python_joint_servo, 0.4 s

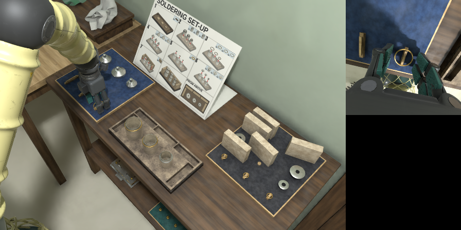R joints 142 -1 26 111 -26 -36 53, 657 -2 40, 0 0 -100, -17 -98 0, 55. Torso joints 505. Camera 199 -687 977, 49 36 -79, 60 -80 0
arm.servo_j([2.472, -0.011, 0.449, 1.939, -0.461, -0.632, 0.923])
arm.gripper.move(0.055)
torso.move(0.505)

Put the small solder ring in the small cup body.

arm.servo_j([2.465, -0.016, 0.444, 1.940, -0.462, -0.621, 0.924])
